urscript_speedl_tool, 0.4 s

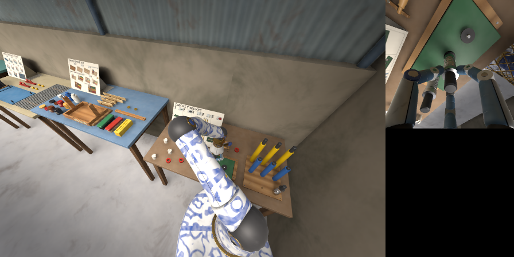R 152 792 443, 0 100 -1, -22 -1 -98, 27, tips 0 -21 145, 19 12 146, -17 12 146. Base. Camera 917, 0 75 66, 100 0 0

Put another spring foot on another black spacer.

speedl(in_tool([0.002, 0.000, 0.001, -0.01, -0.01, 1.05]), a=5)
rq_move(233)
set_thumb([0.000, 0.000, 0.000])
set_index([0.000, 0.000, 0.000])
set_middle([0.000, 0.000, 0.000])
set_base([0.000, 0.000, 0.000])
